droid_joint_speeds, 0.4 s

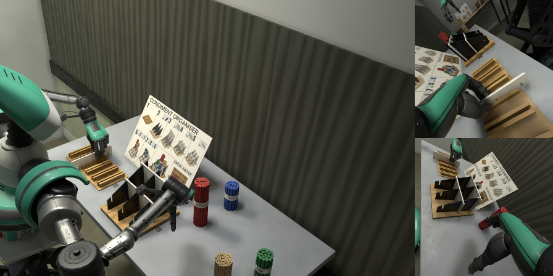R joints 79 111 -67 127 117 -57 -33, 363 -345 206, 1 0 -100, 71 71 1, 96, tips 15 -12 123, 21 106 124, 4 106 125, -13 107 122, -28 104 102. L joints 107 76 -119 101 129 -60 -83, 420 289 55, -1 -1 -100, 0 100 -1, 9, tips 15 -35 125, 24 -59 125, 6 -59 125, -10 -40 66, -21 -39 60. Torso joints 242. Base. Camera -255 -1146 1194, 56 61 -56, 75 -66 4

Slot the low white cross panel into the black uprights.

[0.00, 0.00, 0.00, 0.00, 0.00, 0.00, 0.00, 0.00, 0.000, 0.000, 0.000, 0.000, 0.000, 0.000, 0.000, 0.000, 0.000, 0.000, 0.000, 0.000, 0.000, 0.000, 0.000, -0.03, -0.02, 0.00, -0.02, 0.01, 0.02, -0.02, 1.00, 0.000, -0.010, 0.001, -0.001, 0.010, 0.001, 0.000, 0.013, 0.000, 0.000, 0.000, 0.000, 0.000, 0.000, 0.000, 0.000, 0.000, 0.000, 0.000]
